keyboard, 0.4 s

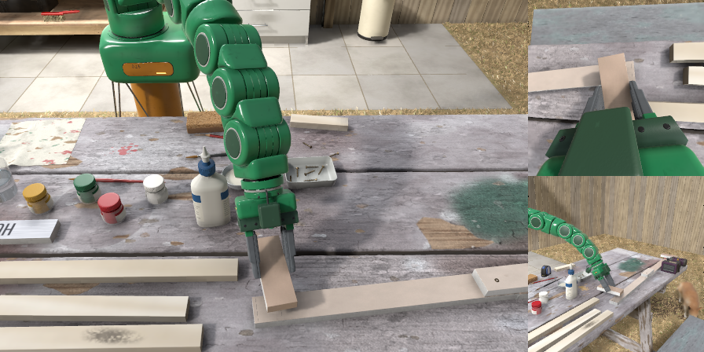R 12 567 400, 12 82 -55, -98 1 -19, 47. Camera 638, 0 67 74, 100 1 0

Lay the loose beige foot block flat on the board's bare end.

> a7 f14 s37 e4 x9
